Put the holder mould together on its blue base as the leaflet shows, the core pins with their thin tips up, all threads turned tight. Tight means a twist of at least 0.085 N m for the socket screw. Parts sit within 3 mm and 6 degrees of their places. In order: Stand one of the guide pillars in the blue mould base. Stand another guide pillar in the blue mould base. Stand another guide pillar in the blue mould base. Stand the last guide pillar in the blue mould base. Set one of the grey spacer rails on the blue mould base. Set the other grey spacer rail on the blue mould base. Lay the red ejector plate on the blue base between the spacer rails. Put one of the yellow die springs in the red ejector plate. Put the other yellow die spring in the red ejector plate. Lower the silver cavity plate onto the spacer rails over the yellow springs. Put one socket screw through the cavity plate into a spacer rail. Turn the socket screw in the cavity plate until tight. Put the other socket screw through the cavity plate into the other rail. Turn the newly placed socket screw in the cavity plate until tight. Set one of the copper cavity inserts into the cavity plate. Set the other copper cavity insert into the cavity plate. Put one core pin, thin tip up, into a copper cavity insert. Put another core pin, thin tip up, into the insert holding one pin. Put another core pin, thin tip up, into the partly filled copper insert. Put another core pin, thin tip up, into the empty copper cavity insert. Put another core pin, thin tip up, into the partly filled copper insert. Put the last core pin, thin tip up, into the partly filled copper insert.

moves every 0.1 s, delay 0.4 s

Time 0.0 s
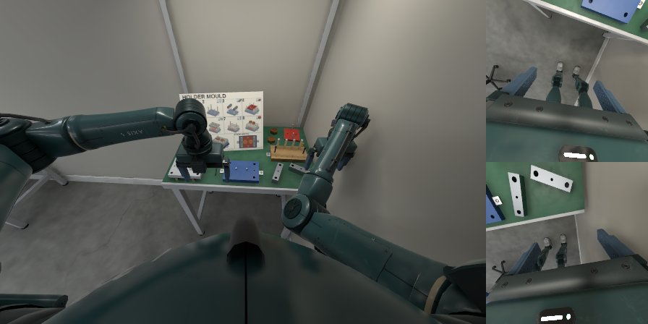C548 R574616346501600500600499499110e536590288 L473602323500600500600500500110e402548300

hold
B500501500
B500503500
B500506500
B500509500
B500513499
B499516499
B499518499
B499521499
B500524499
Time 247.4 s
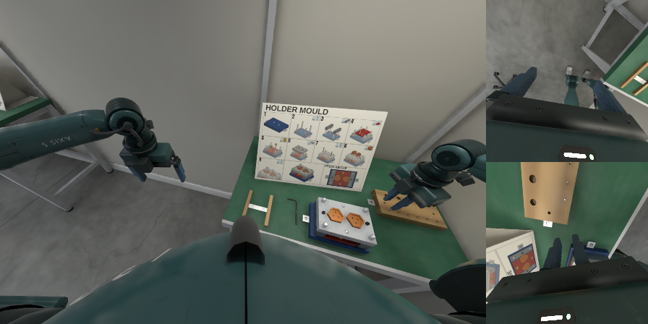C548 R622620311500600500518500402022e635545241 L439602322500600500600500500110e379545278

R500500500500500500497
R500499500500500500500
hold
hold
hold
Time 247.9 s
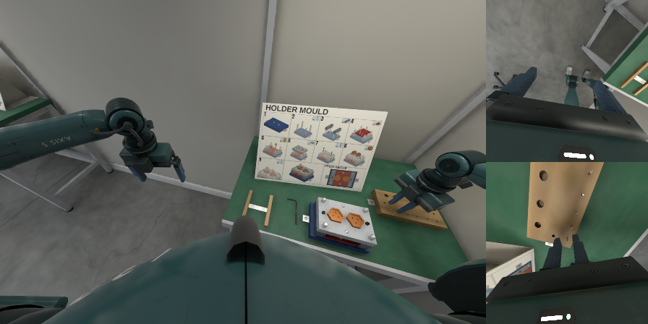C548 R628627312500600500525500403022e634548241 L439602323500600500600500500110e379545278

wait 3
R499500500
hold
R499500500
hold
hold
R500509500
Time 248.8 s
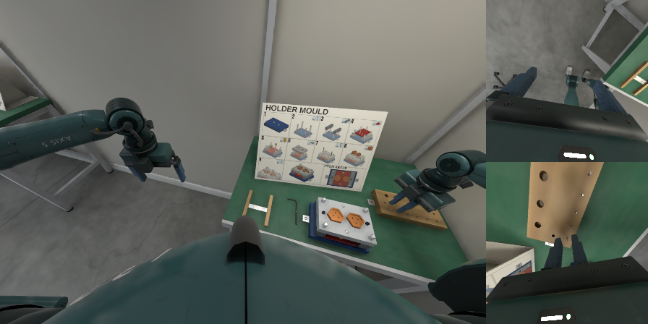C548 R628626312500600500524500403019e634548241 L439602323500600500600500499110e379545278

R499516501500500499500
R499513500
R500505500
hold
hold
R500500500500500500481
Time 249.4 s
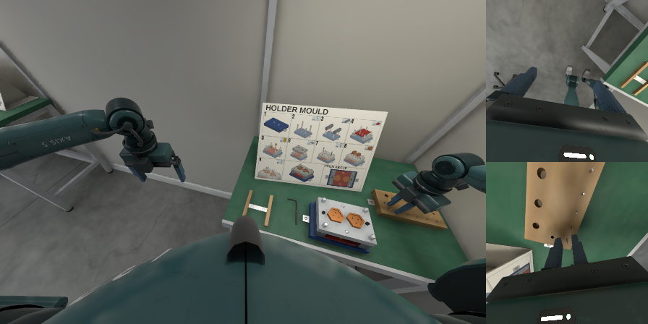C548 R628630312500600500524500403019e634550242 L439602323500600500600500499110e379545278

hold
hold
hold
hold
hold
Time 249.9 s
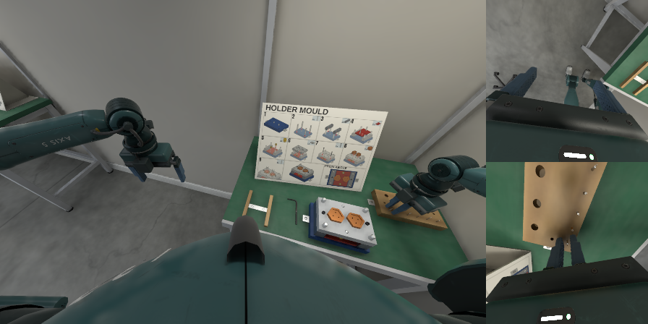C548 R628631312500600500524500403005e634550242 L439602323500600500600500500110e379545278

R500487500
R498474500
R484467498
R468468494
R458472492
R454475491
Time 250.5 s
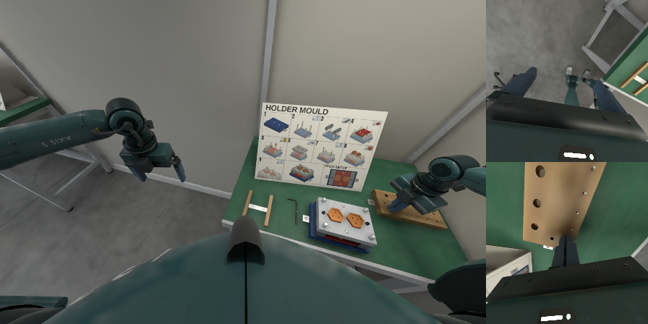C548 R628628312501600500524500403002e634547241 L439602322500600500600500500110e379545278

R451480491
R449485491
R447491491
R446496491
R446501491e491529524
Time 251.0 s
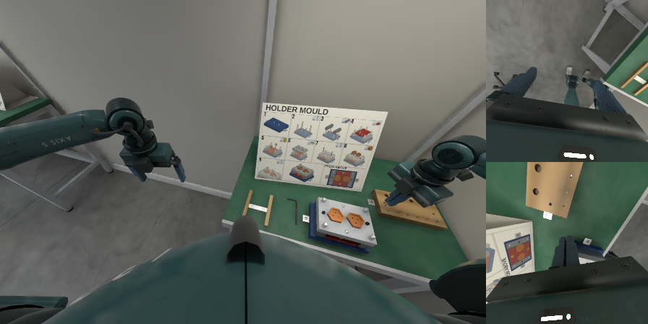C548 R609612309501600500524500403002e635543240 L439602323500600500600500500110e379545278

R449505491
R460511493
R473515494
R486511497
hold
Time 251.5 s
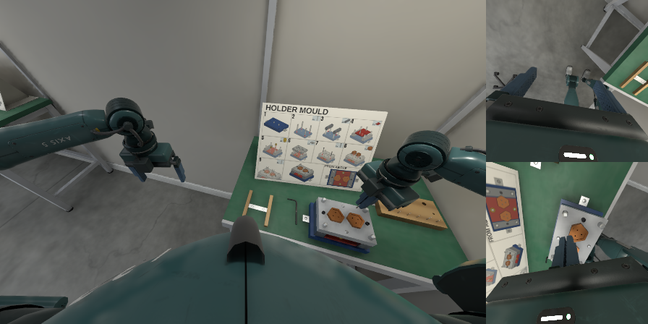C548 R580609304501600500524500403002e631557251 L439602323500600500600500500110e379545278

hold
hold
hold
hold
R500501500
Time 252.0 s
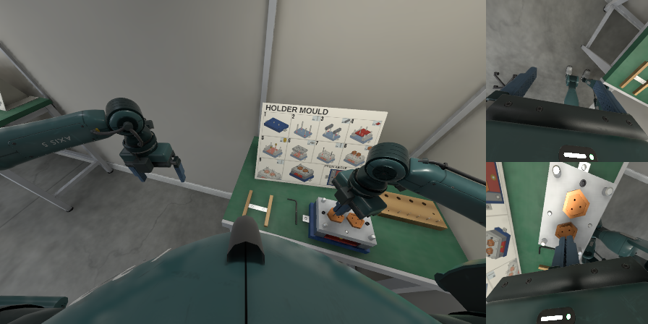C548 R570614302500600500524500403002e628564255 L439602323500600500600500499110e379545278

R501502500
R501504500
R500505500
R500506500
R500506500
R500506500
R500506500
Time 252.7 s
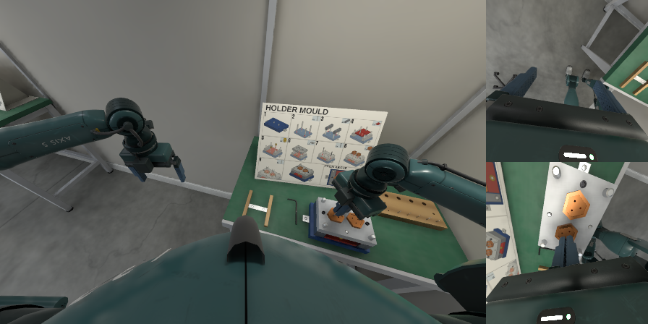C548 R571615302500600500524500403002e628563254 L439602323500600500600500500110e379545278

R500506500
R500505500
R500503500
hold
hold
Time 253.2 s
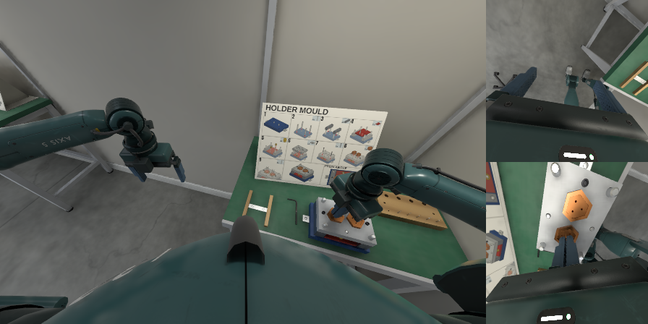C548 R570619302500600500524500403002e628565254 L439602323500600500600500500110e379545278

R500501500500500500512
hold
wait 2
R504494500
R511482501
R524480503
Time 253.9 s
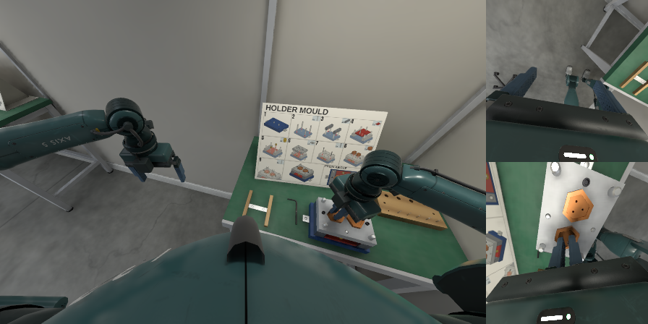C548 R570619302500600500524500403013e628565254 L439602322500600500600500500110e379545278

R540490505
R552501506500500501503
R556504507
R555504507500500500500
R555504508
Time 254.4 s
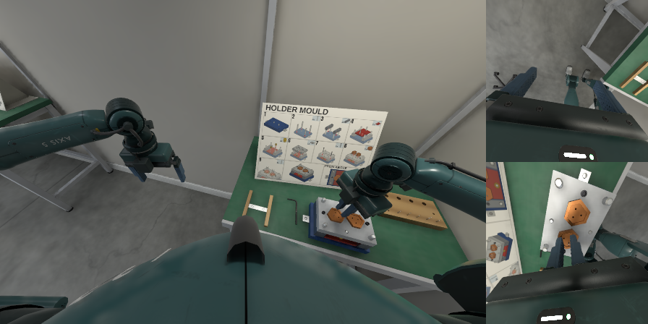C548 R578613303500600500524500403014e632556249 L439602322500600500600500500110e379545278

R555505507
R555505507
R554506507500500500503
R553509507
R543517505
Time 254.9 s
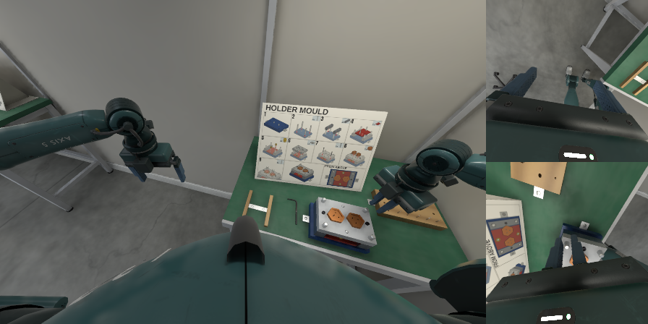C548 R607615307500600500524500403017e635542239 L439602323500600500600500499110e379545278

R526526503
R511525501
R503513500
hold
hold
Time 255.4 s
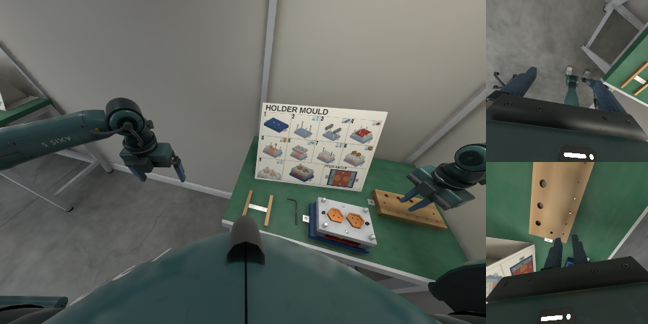C548 R633621310499600500524500403020e635544240 L439602323500600500600500499110e379545278

hold
R500509501500501499500
R499516501
R499513501500500499500
R499505501
